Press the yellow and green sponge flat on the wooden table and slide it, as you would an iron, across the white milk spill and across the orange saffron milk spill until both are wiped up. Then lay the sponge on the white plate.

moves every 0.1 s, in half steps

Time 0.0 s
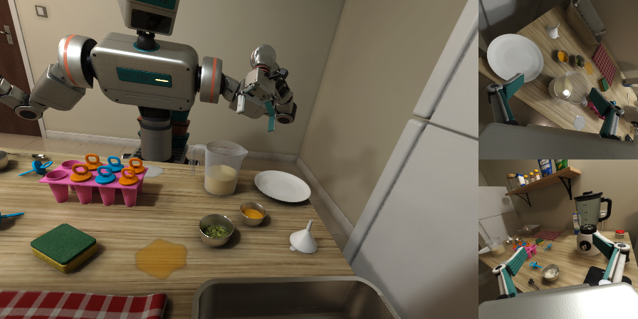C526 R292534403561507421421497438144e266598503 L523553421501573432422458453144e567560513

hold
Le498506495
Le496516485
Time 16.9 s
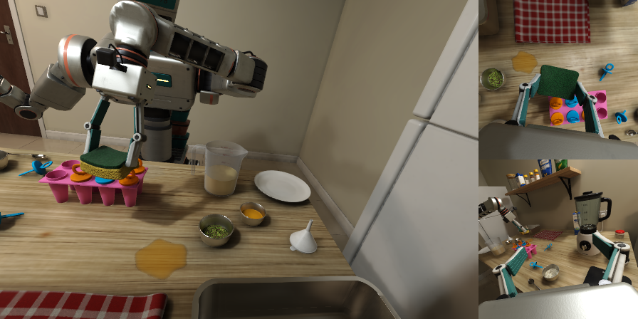C526 R292534403561507421421497438144e266598503 L445562346492592461402499518078e511520427

L532602407496506500500
L524616423496506500500
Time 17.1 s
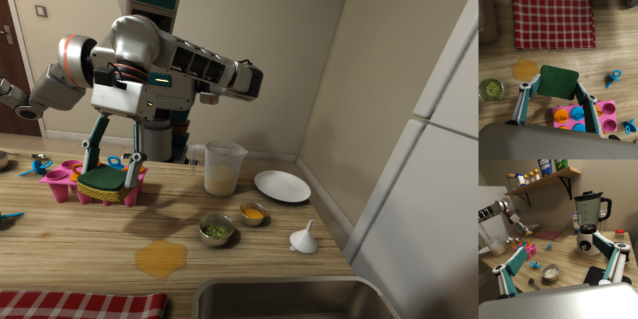C526 R292534403561507421421497438144e266598503 L447569338491592461402499520078e508525425

L518624444496506498500e487572489
L510626461498506499500e492568494
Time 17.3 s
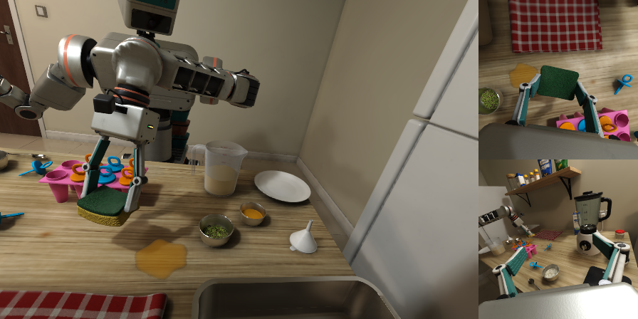C526 R292534403561507421421497438144e266598503 L450579333491592461402499522078e507532424

L504616478498506499500
L502602487
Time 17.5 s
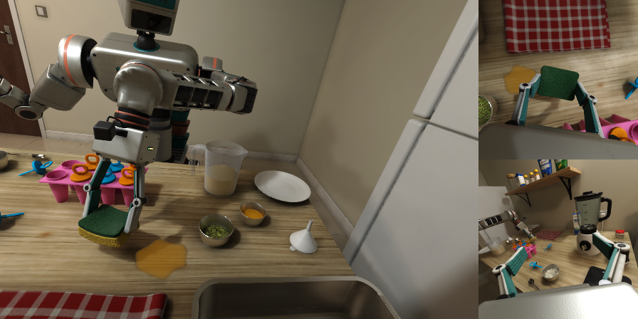C526 R292534403561507421421497438144e266598503 L450589330490592461403500523078e506536423

L501582494497504501500
L499562497
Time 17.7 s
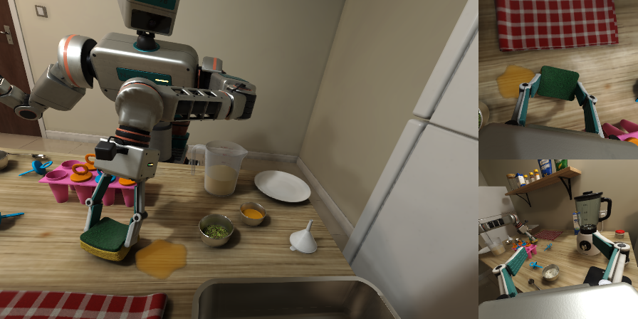C526 R292534403561507421421497438144e266598503 L450596330490592461403500524078e506541423

L500538500
hold
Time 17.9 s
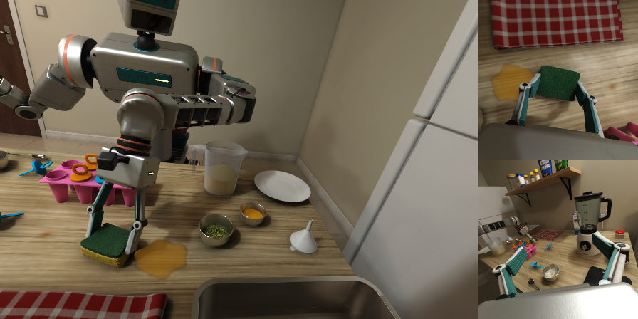C526 R292534403561507421421497438144e266598503 L450599330489591460403500525079e507543424

L499510502
hold
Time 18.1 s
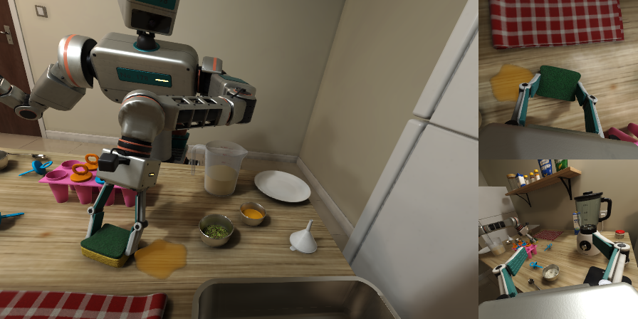C526 R292534404561507421421497438144e266598503 L450600330489591460403500525079e507543424

hold
hold
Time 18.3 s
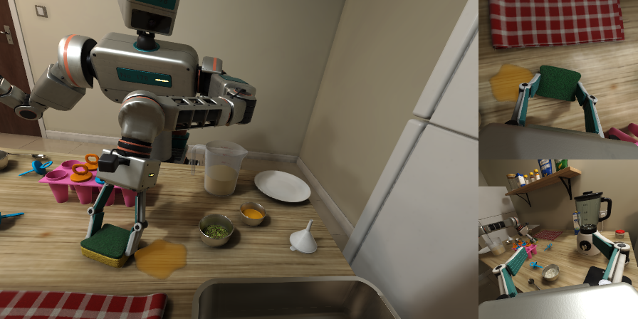C526 R292534403561507421421497438144e266598503 L450600330489591460403500525079e507543424

L519506498
L538504494
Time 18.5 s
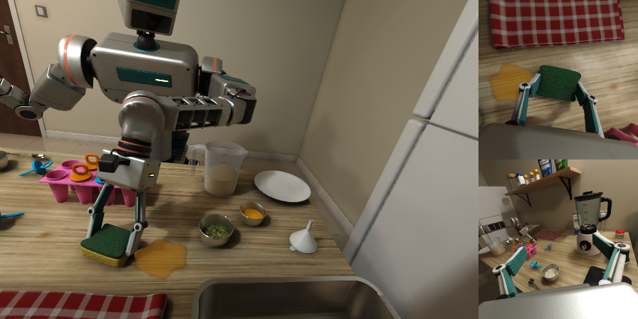C526 R292535403561507421421497438144e266598503 L450600330489591460403500525079e507543424

L561504490
L575504488
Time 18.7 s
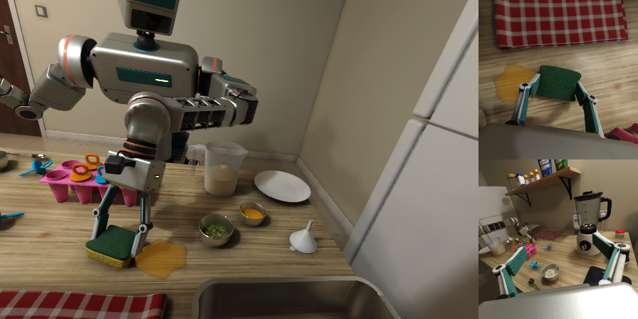C526 R292535403561507421421497438144e266598503 L454600329489591460403499525079e509544425

L581504484
L582504482
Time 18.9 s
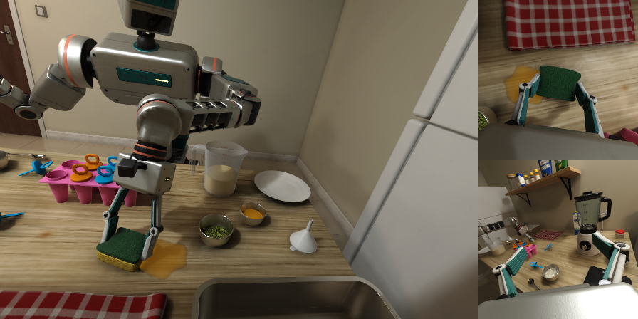C526 R292534404561507421421497438144e266598503 L460600328489591460403499525079e512544426

L584504479e524498510
L584504479e520496510
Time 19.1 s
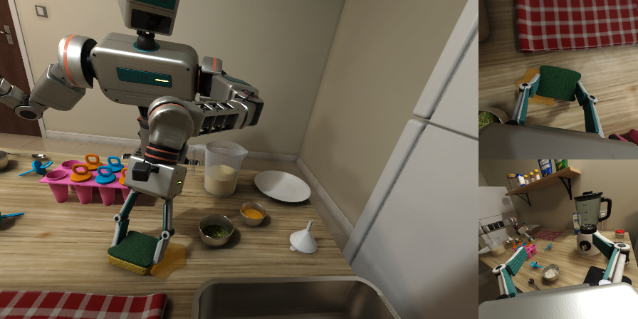C526 R292534404561507421421497438144e266598503 L466600327489591460403499525079e514545427

L584504479e518496509
L581504479
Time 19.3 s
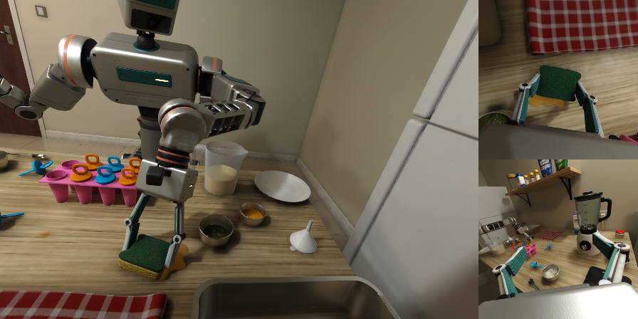C526 R292534404561507421421497438144e266598503 L472600325489591460403499525079e515544427

L573504482
L560504487
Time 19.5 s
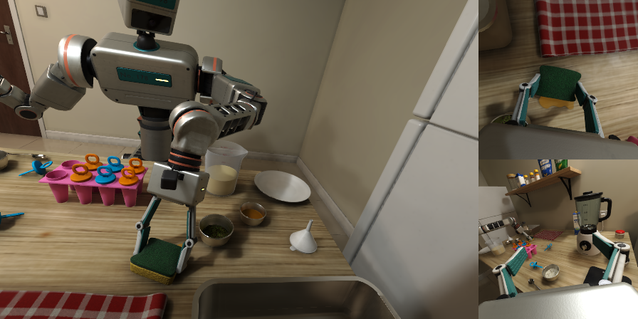C526 R292534403561507421421497438144e266598503 L478600323489591460403499525079e516544428

L533504509
L505504536
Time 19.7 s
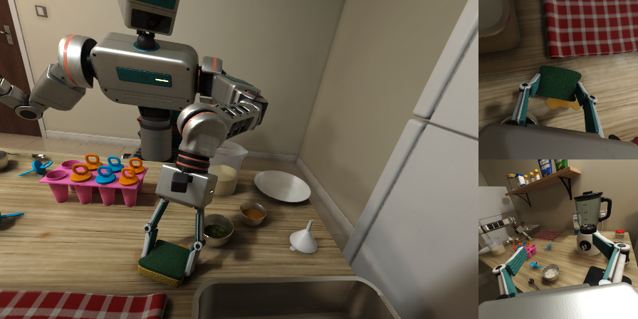C526 R292535403561507421421497438144e266598503 L481600323489591460403499525079e517544428

L481504562
L462504573
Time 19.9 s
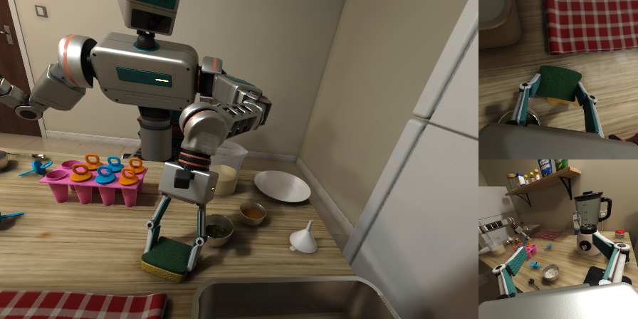C526 R292534403561507421421497438144e266598503 L481600327489591460403500525079e521545430

L443504568
L425504553
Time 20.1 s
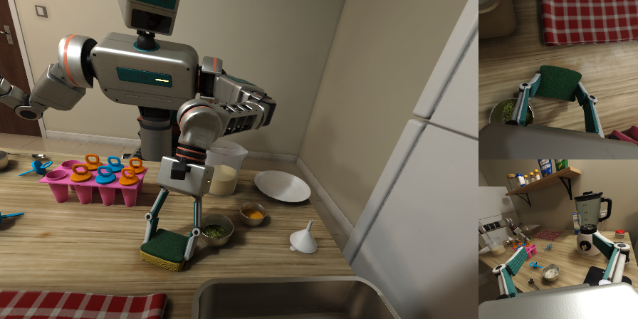C526 R292534404561507421421497438144e266598503 L478600332490591459403500525079e525545432

L413504538e485492490
L407504530e473490482
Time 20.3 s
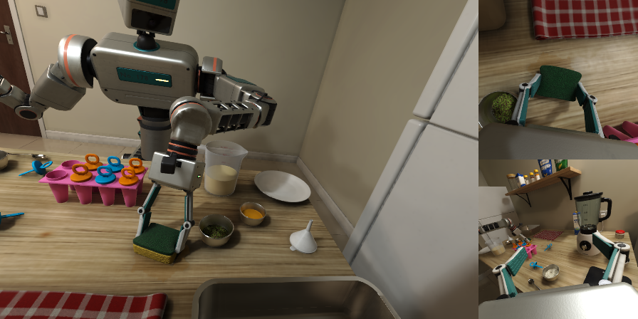C526 R292534403561507421421497438144e266598503 L472600335490591459403500525079e525545432

L412504526
L425504521
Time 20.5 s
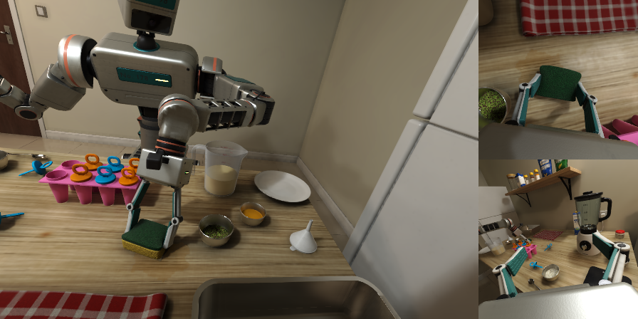C526 R292534403561507421421497438144e266598503 L465600337490591460403500525079e522544431

L446504516
hold
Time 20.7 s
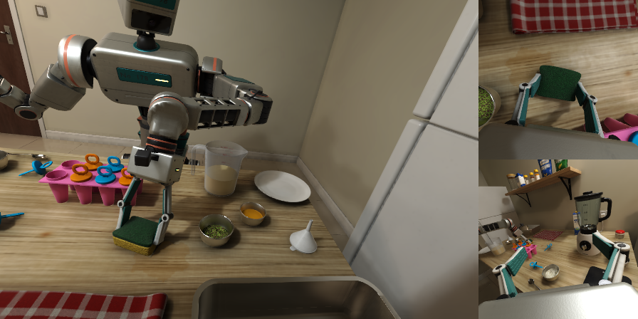C526 R292534403561507421421497438144e266598503 L460600339490591460403500525079e521543430

hold
hold
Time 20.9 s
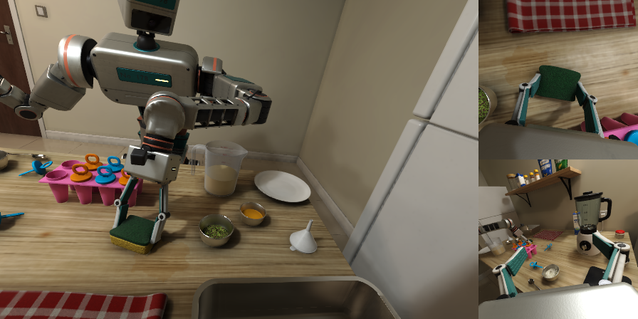C526 R292534404561507421421497438144e266598503 L459600339490591460403500525079e520543429

hold
hold
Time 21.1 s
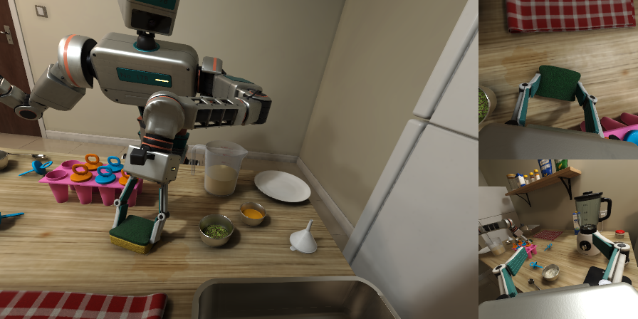C526 R292534404561507421421497438144e266598503 L459600339490591460403500525079e520543429

L496476503502498501500
L501448503502494501500
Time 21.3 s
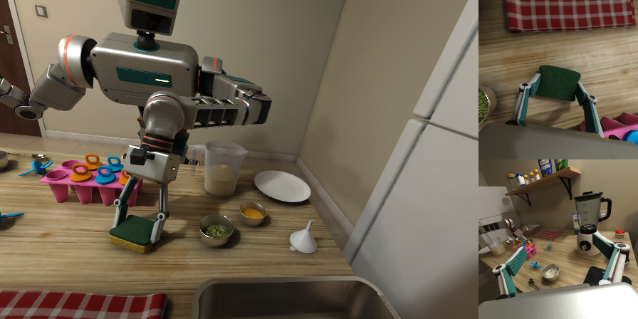C526 R292534403561507421421497438144e266598503 L459600339490591460403500525079e520543429

L516410503502490501500
L542388505500486500500
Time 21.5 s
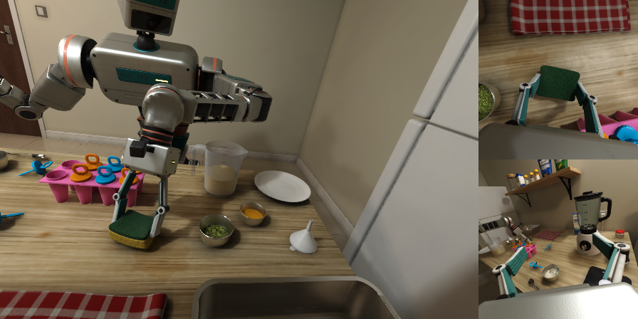C526 R292534403561507421421497438144e266598503 L459594339490591460403500522078e520540429

L576390508500484500500
L603406512500482500500e552446534
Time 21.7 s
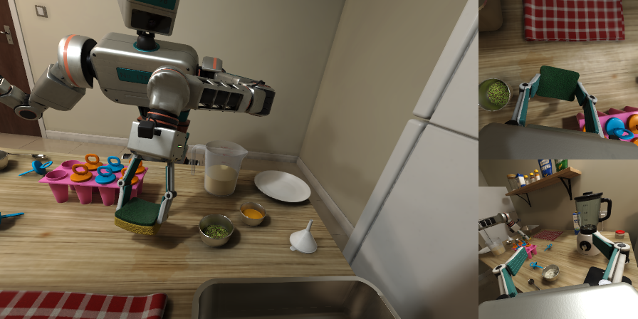C526 R292534404561507421421497438144e266598503 L463585340492591459402500518078e522535431

L628430516502482501500e566460543
L641450517502482501500e571472550
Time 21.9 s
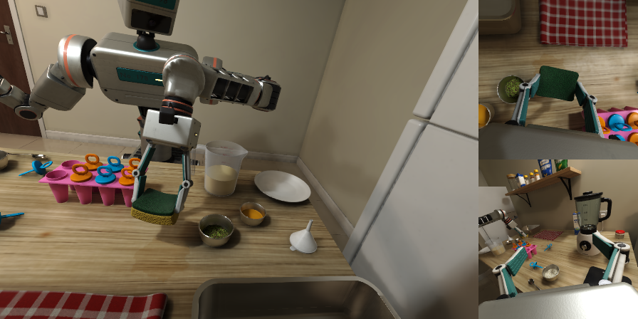C526 R292534403561507421421497438144e266598503 L473578341494591459401500513078e527531434

L650472520502482501500
L653486519500482500500
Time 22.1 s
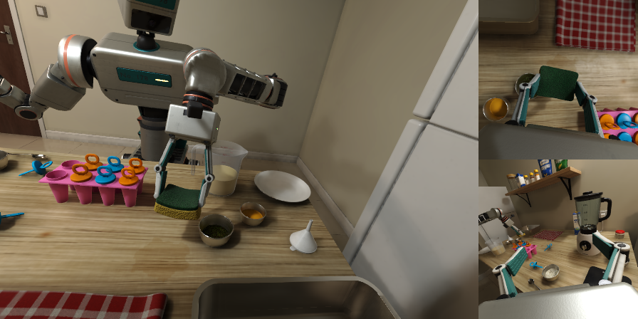C526 R292534403561507421421497438144e266598503 L484575342496591459400499509078e533530438

L653494528501482498500
L652498536501482498500
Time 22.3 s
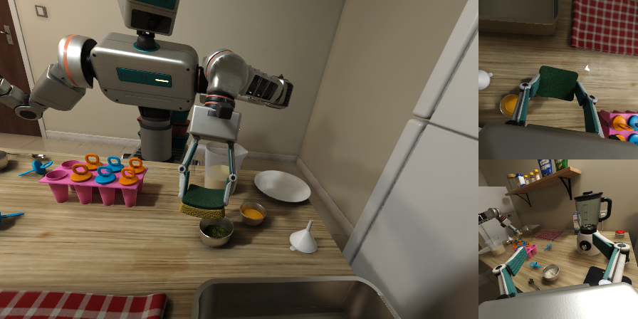C526 R292534403561507421421497438144e266598503 L496575344498591459400499504078e539531443

L647502549501482498500
L643502563500482500500e574502585
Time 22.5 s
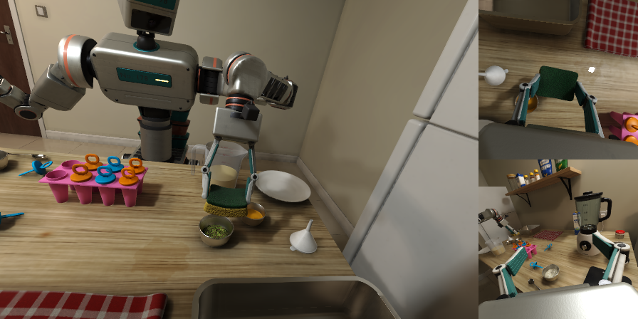C526 R292534403561507421421497438144e266598503 L508575347500591459400500499078e545531448

L633502578500482500500
L624500594500482500500
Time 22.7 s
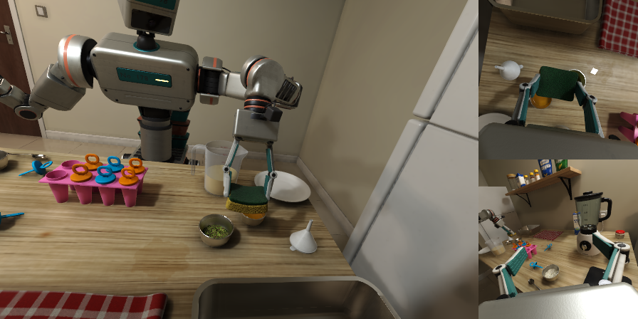C526 R292534403561507421421497438144e266598503 L519575353502591459400499494078e551532456

L610502607502482501500
L601504618503482499500
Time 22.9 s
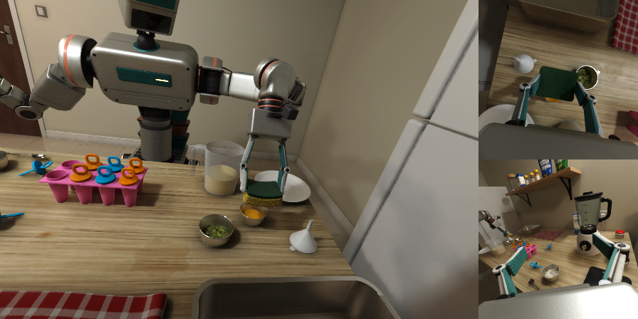C526 R292534403561507421421497438144e266598503 L528575361504591458401499489078e557532465

L587502627503482499500
L575502634503482499500
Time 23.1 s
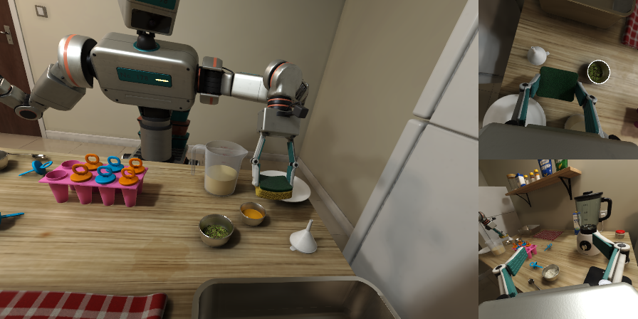C526 R292534403561507421421497438144e266598503 L536575370506591459401500484078e562533474

L568504640502482501500
L562510642502482501500
